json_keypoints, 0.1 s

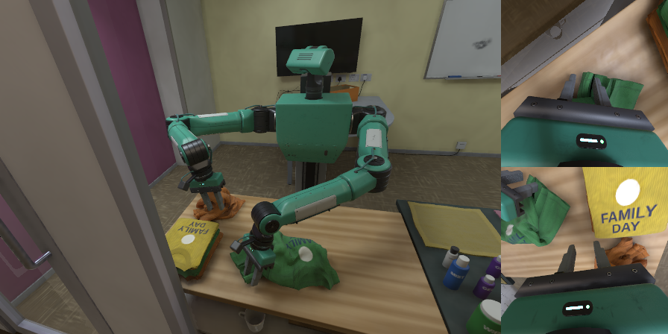R 602 -291 958, 0 18 -98, 0 -98 -18, 36. L 746 -130 828, 22 -22 -95, -69 -72 0, 34. Base. Camera 1184 41 1458, -83 -28 -48, -28 96 -7
{"right": {"points": [602.4, -312.9, 1076.5, 601.7, -264.0, 963.5, 602.0, -318.6, 953.5]}, "left": {"points": [720.1, -104.3, 941.9, 727.6, -149.9, 827.9, 765.2, -111.0, 827.7]}, "base": [0.0, 0.0, 0.000]}

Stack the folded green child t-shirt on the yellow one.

{"right": {"points": [602.4, -312.8, 1076.5, 601.8, -263.9, 963.5, 602.1, -318.5, 953.5]}, "left": {"points": [720.4, -104.2, 939.9, 727.9, -149.8, 825.9, 765.4, -110.9, 825.6]}, "base": [0.0, 0.1, 0.000]}
